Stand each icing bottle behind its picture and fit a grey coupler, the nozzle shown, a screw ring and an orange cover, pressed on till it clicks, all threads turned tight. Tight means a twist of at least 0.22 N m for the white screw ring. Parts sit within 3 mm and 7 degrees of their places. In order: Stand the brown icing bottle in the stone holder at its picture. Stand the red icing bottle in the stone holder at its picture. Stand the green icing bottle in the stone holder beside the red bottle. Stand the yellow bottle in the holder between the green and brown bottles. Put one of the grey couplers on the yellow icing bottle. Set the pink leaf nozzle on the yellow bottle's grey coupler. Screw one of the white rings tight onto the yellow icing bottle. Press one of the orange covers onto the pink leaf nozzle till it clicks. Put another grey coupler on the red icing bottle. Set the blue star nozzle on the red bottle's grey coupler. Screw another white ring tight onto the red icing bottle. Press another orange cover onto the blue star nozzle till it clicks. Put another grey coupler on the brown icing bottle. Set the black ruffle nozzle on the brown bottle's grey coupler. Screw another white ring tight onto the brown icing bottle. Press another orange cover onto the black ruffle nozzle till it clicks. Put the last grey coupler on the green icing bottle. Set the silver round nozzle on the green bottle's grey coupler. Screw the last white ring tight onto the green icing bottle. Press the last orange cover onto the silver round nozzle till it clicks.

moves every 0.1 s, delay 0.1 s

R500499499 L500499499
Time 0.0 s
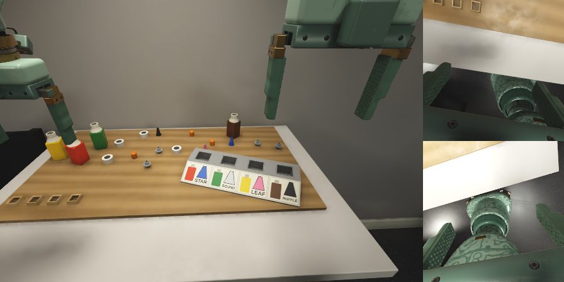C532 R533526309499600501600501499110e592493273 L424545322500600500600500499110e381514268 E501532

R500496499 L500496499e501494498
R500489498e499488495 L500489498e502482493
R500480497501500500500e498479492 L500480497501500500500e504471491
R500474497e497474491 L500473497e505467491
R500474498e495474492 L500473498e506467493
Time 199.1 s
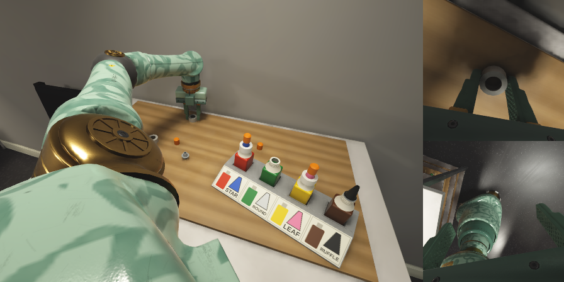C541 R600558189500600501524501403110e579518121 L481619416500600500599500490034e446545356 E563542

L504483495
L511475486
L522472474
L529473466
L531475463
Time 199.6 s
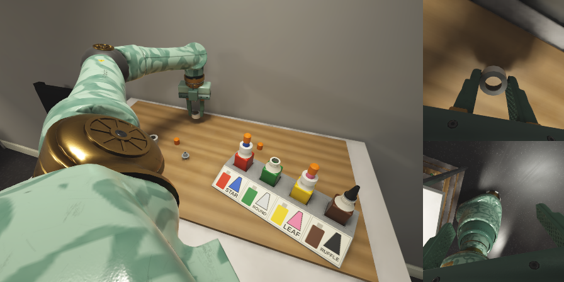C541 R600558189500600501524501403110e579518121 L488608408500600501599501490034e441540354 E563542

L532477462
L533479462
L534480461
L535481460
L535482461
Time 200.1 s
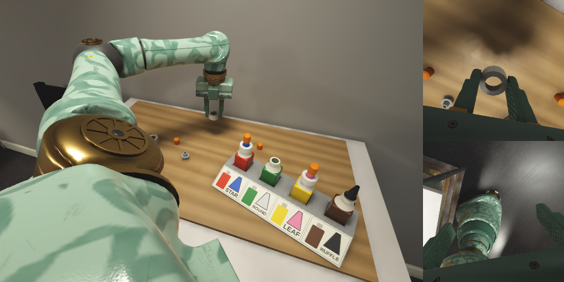C541 R600558189500600501524501403110e579518121 L505596388500600500599500490034e442539354 E563542

L535483460500500499500
L534483460
L534484460
L534485461e532505508
L534486461e534503507
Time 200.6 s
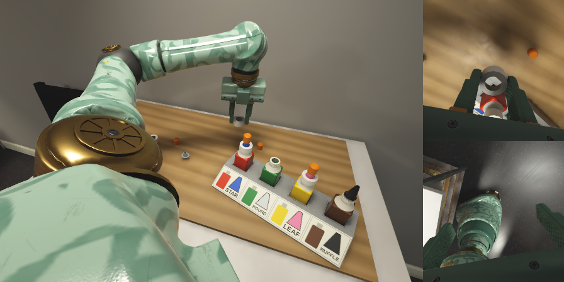C541 R600558189500600501524501403110e579518121 L524587366500600500599500490034e454543358 E563542

L535485460e538504505
L535486459
L534487459
L534489459
L535489459e544485497
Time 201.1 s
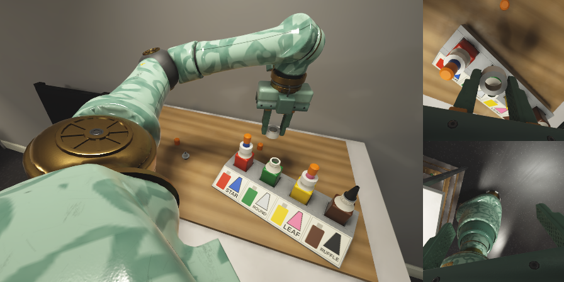C541 R600559189500600501524501403110e579518121 L542580345500600500599500490034e477544359 E563542

L535490459e542480495
L535491460e542477491
L535492459e541478488
L535495459e543483484
L535500459e543491481
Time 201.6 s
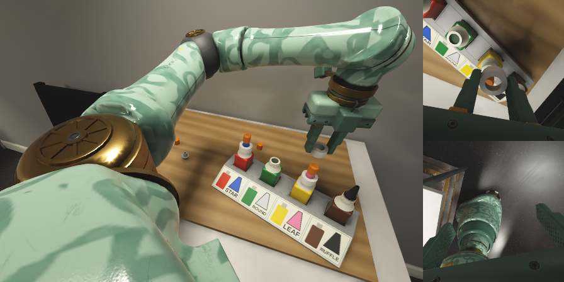C541 R600558189500600501524501403110e579518121 L561575322499600500599501490034e500532354 E563542

L531507465
L521514475
L511515486
hold
L501502500
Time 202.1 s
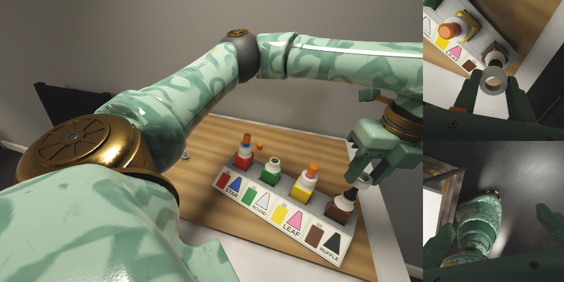C541 R600559189500600501524501403110e579518121 L573580308499600500599501490034e512534347 E563542

hold
hold
L500503500
L500508500
L500516500
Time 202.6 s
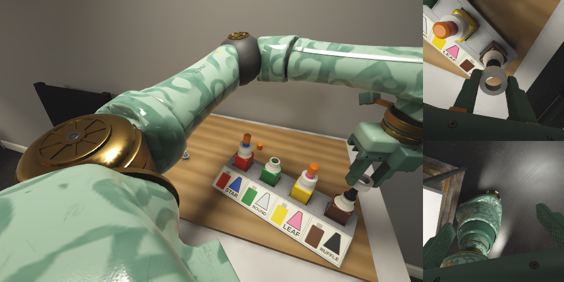C541 R600558189500600501524501403110e579518121 L573582309500600500599500490034e512535347 E563542

L499522499
L499519500
L499513500
L499509500
L500507500
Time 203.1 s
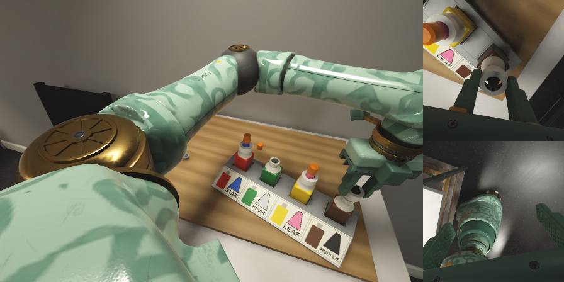C541 R600558189500600501524501403110e579518121 L573591309500600500599500490034e512541348 E563542

L500504500
hold
hold
L500502500500522500500e500511500
L500502500500545500500
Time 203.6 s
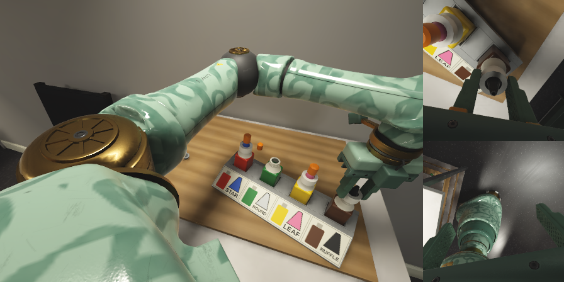C541 R600558189500600501524501403110e579518121 L573591309500600500598500478034e512542348 E563542

L500502500500554500500
L500502499500555500500
L500502499500555500500e502520496
L500502499500555501500
L500502499500556501500
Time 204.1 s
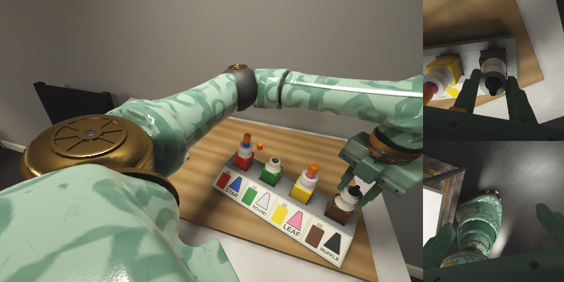C541 R600558189500600501524501403110e579518121 L574591308500600500534500406034e513550346 E563542

L500502499500556501500e501519495
L499502499500556501500
L499502500500555501500
L499502500500555501500
L499502499500555501500e500506498
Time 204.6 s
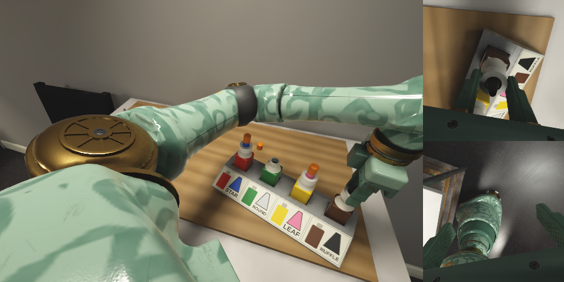C541 R600558189500600501524501403110e579518121 L573592308500600500437500423034e514558344 E563542

L499502499500555501500e500501500
L499502499500556501500e500502500
L499502500500556501500e500503500
L499502500500555501500e499502500
L499502500500556501500e499500500
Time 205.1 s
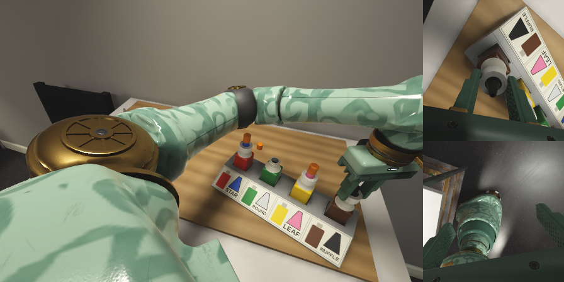C541 R600558189500600501524501403110e579518121 L573592308501600500401501513034e513559344 E563542

L499502500500555501500e500500500
L499502500500555501500e500502499
L499502500500556501500e501502499
L499502500501555501500e501501499
L499502500501555501500e500499500
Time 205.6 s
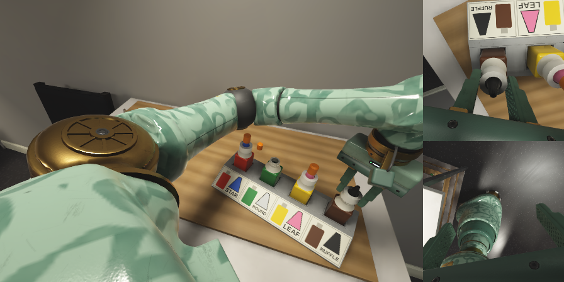C541 R600558189500600501524501403110e579518121 L573592308501600500459501591034e513559344 E563542

L499502501501555501500e500499500
L500502501500555501500e501502499
L500502501500556501500e501502499
L500502500501556500500e500501500
L500502500501555500500
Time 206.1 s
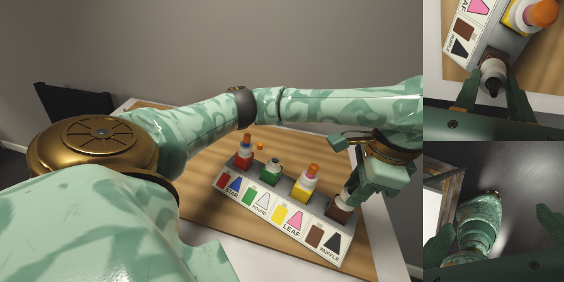C541 R600558189500600501524501403110e579518121 L573592308500600500557500582034e513559344 E563542

L500502500500551501500
L500502500500533500500
L500502500500513500500
hold
hold
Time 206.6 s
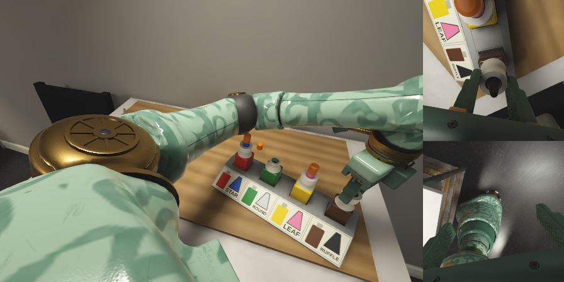C541 R600558189500600501524501403110e579518121 L573592309500600500589500545034e514562343 E563542

L500502500500500500510
hold
hold
hold
hold
hold
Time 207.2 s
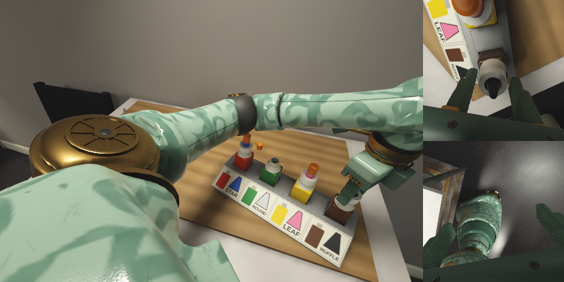C541 R600558189500600501524501403110e579518121 L573592308500600500589500545044e514562342 E563542

L499499500500477500500
L499499500500454499500
L499499500500446499500e498485506
L500499500500445500500
L500499500500445500500
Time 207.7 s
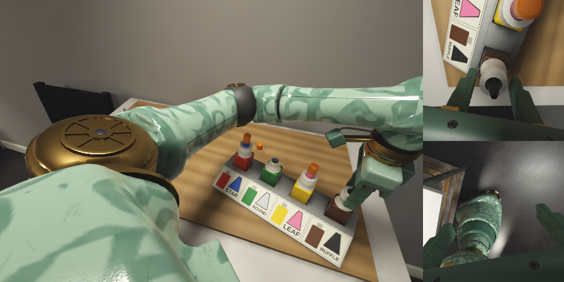C541 R600558189500600501524501403110e579518121 L573592308500600500535500594044e513556345 E563542

L500499500500445499500
L499500500500445499500
L499499500500445500500e499487503
L499499500500445500500
L500499500500445500500
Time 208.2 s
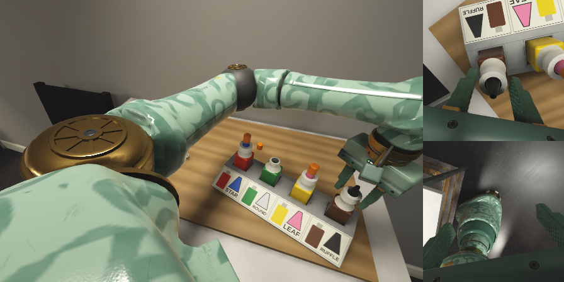C541 R600558189500600501524501403110e579518121 L573592308500600500438500578044e512547347 E563542

L500499500500445499500
L499499500500445499500
L499499500500446500500
L500499499500445500500
L500499499500445500500
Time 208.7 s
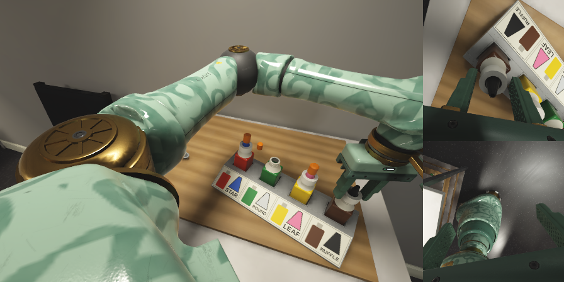C541 R600558189500600501524501403110e579518121 L573592308500600500401500487044e512538348 E563542

L499499500500445500500
L499499500500445500500
L499500500500445499500
L500500500500446499500
L500499500500446500500
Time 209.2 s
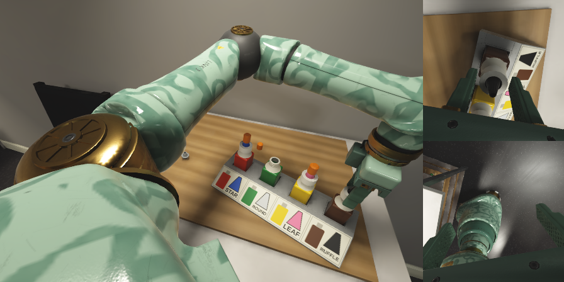C541 R600558189500600501524501403110e579518121 L573592308501600500460500408044e512530347 E563542

L499499499500445500500
L499499499500445500500
L499499500500445500500
L500499500500445499500
L500499500500445499500
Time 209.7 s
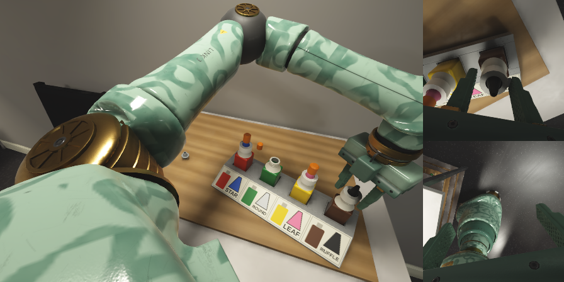C541 R600558189500600501524501403110e579518121 L573592308500600500558500419044e512522345 E563542

L500499499500446500500
L500499500500445500500
L499499500500449500500
L499499500500468500500
L499499500500488500500
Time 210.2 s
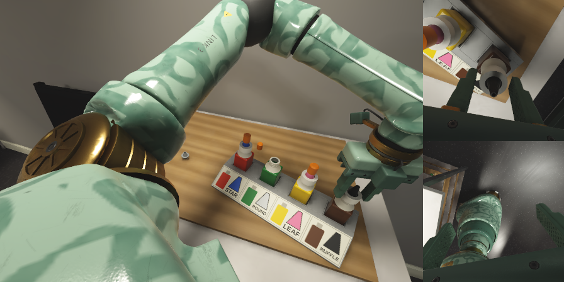C541 R600558189500600501524501403110e579518121 L573592308500600500600500494044e513514342 E563542

hold
hold
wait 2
L499500499
hold
hold
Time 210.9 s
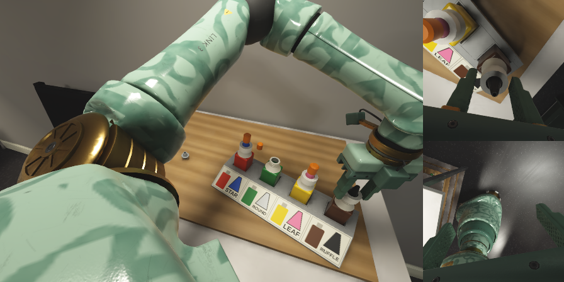C541 R600558189500600501524501403110e579518121 L573592308500600500600500495044e513514342 E563542

hold
L499500500500500500483
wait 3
L500500500500500500492
hold
hold
